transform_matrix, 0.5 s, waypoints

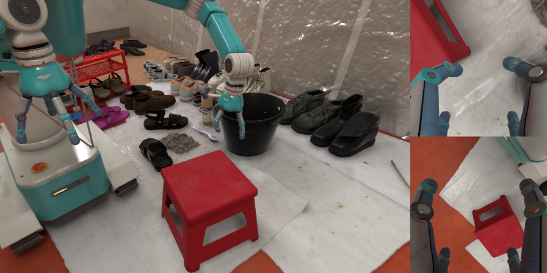R 418 15 475, 0 0 -100, 0 100 0, 126, tips 0 -73 123, 72 0 123, 0 72 123, -72 0 123. L 433 479 280, -12 -9 -99, -99 -2 12, 108, tips 0 49 123, 36 0 123, 0 -72 123, -73 0 123. Camera 942 -55 740, -63 54 -56, 66 75 -2
right matrix: -1.000 0.002 -0.005 0.418 0.002 1.000 0.003 0.015 0.005 0.003 -1.000 0.475; gripper: 0.126; thumb: 0.000 -0.073 0.123; index: 0.072 0.000 0.123; middle: 0.000 0.072 0.123; ring: -0.072 0.000 0.123
left matrix: 0.029 -0.993 -0.116 0.433 -0.996 -0.019 -0.090 0.479 0.088 0.118 -0.989 0.280; gripper: 0.108; thumb: 0.000 0.049 0.123; index: 0.036 0.000 0.123; middle: 0.000 -0.072 0.123; ring: -0.073 0.000 0.123

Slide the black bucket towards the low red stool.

left matrix: -0.471 -0.880 -0.067 0.353 -0.880 0.464 0.098 0.568 -0.055 0.106 -0.993 0.275; gripper: 0.104; thumb: 0.000 0.044 0.123; index: 0.034 0.000 0.123
